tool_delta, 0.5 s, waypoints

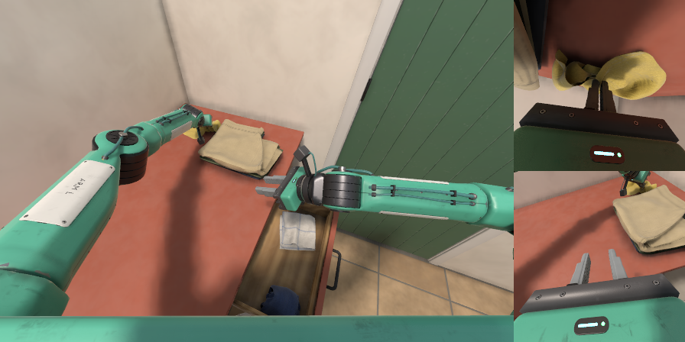R 21 449 348, -73 50 46, 53 0 84, 33. L -254 587 822, -3 69 72, -100 1 -5, 4. Base. Head 0 48. Camera 1443, 0 75 67, 100 0 0

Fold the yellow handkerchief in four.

R500500500 L498500498500500500496 B500500500 E500500
